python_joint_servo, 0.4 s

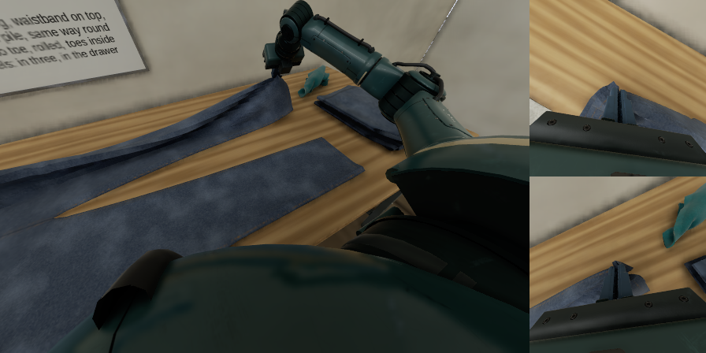R joints 81 52 -63 78 55 -74 37, 658 -406 971, 65 -18 -74, -25 -97 1, 4. L joints 75 60 -58 70 61 -70 24, 631 515 938, 59 19 -79, 30 -95 0, 3. Torso joints 287. Base. Head -30 50. Camera 96 -38 1210, 56 -32 -77, -50 -87 0
right.servo_j([1.410, 0.916, -1.106, 1.369, 0.952, -1.291, 0.641])
right.gripper.move(0.004)
left.servo_j([1.313, 1.046, -1.015, 1.222, 1.063, -1.225, 0.426])
left.gripper.move(0.003)
torso.move(0.287)
base.move(0.000, 0.000, 0.000)
head.move(-0.522, 0.871)

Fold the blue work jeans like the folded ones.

right.servo_j([1.413, 1.032, -1.066, 1.578, 0.970, -1.382, 0.721])
right.gripper.move(0.000)
left.servo_j([1.288, 1.168, -0.986, 1.404, 1.078, -1.246, 0.487])
left.gripper.move(0.000)
